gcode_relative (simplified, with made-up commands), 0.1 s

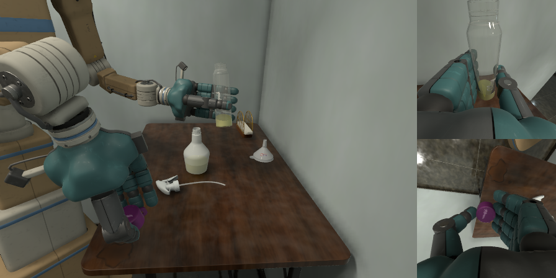R 625 39 154, 1 30 -95, -84 52 16, 35, tips 0 -35 180, 43 26 184, 14 26 184, -14 26 184, -43 26 184. L 501 465 252, 92 39 -3, 39 -89 21, 41, tips 0 33 195, 43 -33 198, 14 -33 198, -14 -33 198, -43 -33 198. Camera 963 -137 459, -60 70 -40, 75 66 2

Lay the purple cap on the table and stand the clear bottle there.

T1 G91 G1 X-9.0 Y-0.6 Z-12.8 A-0.6 B1.9 C-2.4 S20.6
T2 G91 G1 X-13.2 Y15.8 Z-8.9 A-0.5 B1.5 C1.3 S26.5
